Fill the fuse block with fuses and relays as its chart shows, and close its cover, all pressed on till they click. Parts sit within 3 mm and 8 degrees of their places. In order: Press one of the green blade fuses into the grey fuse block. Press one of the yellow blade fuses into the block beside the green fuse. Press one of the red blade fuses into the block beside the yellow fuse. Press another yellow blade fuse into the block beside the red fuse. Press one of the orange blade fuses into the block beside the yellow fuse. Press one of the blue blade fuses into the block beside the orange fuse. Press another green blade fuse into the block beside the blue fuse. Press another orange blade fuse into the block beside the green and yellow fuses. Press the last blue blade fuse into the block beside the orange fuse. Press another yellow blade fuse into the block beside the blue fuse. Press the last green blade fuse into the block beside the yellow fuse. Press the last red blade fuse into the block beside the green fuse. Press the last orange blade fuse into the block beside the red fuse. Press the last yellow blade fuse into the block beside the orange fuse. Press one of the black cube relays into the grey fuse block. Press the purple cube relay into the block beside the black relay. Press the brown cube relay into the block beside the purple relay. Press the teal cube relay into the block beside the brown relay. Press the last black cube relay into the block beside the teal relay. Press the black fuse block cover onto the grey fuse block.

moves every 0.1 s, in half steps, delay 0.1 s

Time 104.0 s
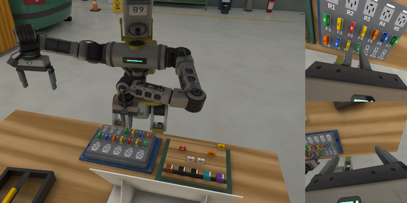C533 R390622456500600500401500512110e361595516 L475677463500600499401500516021e546633454

L592496471502436501500
L606498465500424500500
L613500463501420498500
L615500463501420498500
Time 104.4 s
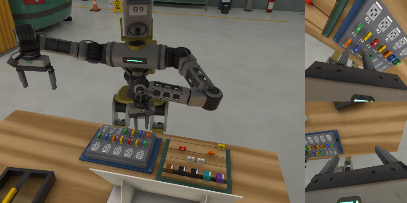C533 R390622456500600500401500512110e361595516 L494676458499600500404499471037e565633459

L615500465500422500500
L613502465500422500500e587482564
L603504468501428498500
L590508471501438498500
